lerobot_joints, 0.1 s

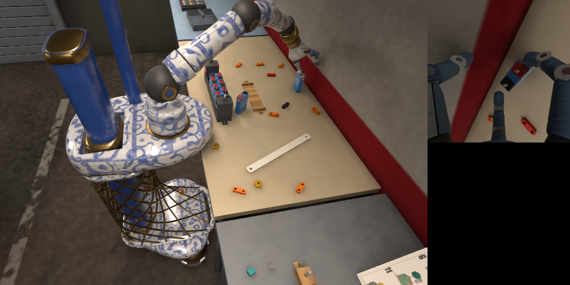R joints -20 59 20 62 -60 44 -107, 735 275 973, 60 -9 -80, -79 12 -60, 79, tips 0 -48 146, 41 24 146, -41 24 146. Torso joints 586. Base. Camera 80 -659 1607, 15 64 -75, 98 -19 3
{"j1.pos": -19.9, "j2.pos": 58.7, "j3.pos": 19.6, "j4.pos": 61.6, "j5.pos": -59.6, "j6.pos": 43.6, "j7.pos": -106.7, "grip.pos": 56, "thumb_x.pos": 0.0, "thumb_y.pos": -48.1, "thumb_z.pos": 146.3, "index_x.pos": 41.3, "index_y.pos": 24.0, "index_z.pos": 146.4, "middle_x.pos": -40.9, "middle_y.pos": 23.9, "middle_z.pos": 146.3, "t1.pos": 585.6, "forward.pos": 0.0, "left.pos": 0.0, "turn_left.pos": 0.0}

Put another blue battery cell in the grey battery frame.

{"j1.pos": -20.3, "j2.pos": 59.8, "j3.pos": 18.7, "j4.pos": 62.0, "j5.pos": -60.4, "j6.pos": 42.1, "j7.pos": -105.1, "grip.pos": 51, "thumb_x.pos": 0.0, "thumb_y.pos": -42.6, "thumb_z.pos": 146.3, "index_x.pos": 36.8, "index_y.pos": 21.4, "index_z.pos": 146.4, "middle_x.pos": -36.4, "middle_y.pos": 20.9, "middle_z.pos": 146.3, "t1.pos": 585.7, "forward.pos": 0.0, "left.pos": 0.0, "turn_left.pos": 0.0}
